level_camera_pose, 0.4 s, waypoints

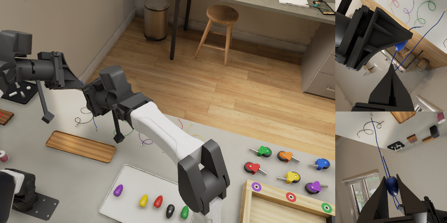R -196 649 555, -71 45 54, -64 -7 -77, 24. L -224 578 570, 70 47 53, -70 60 39, 0. Camera 870, 5 76 64, 100 -7 0
R451662389429545554436493423024 L444644392570547553430560539000

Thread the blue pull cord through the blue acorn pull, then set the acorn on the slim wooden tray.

R450677384442572539444500417019 L438662390568553550435576508001
